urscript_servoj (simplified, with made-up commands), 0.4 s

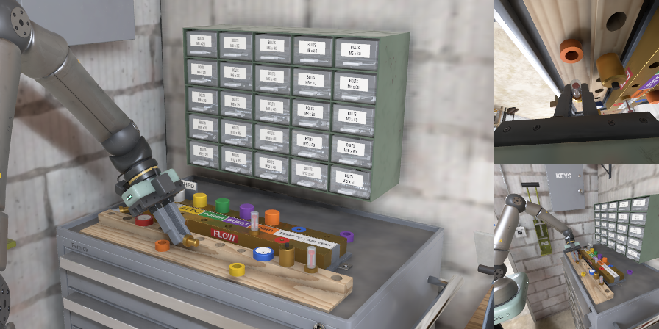R joints -39 29 -23 107 -30 61 -49, 504 34 39, 2 -62 -79, 100 -6 7, 14. Torso joints 537. Camera -329 -656 493, 81 52 -28, 54 -84 0
servoj([-0.6723, 0.5036, -0.3965, 1.8726, -0.5224, 1.0578, -0.8591])
rq_move(224)
set_torso([0.537])

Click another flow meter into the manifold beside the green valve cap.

servoj([-0.5982, 0.3797, -0.3812, 1.8980, -0.4109, 0.9039, -0.8504])
rq_move(235)
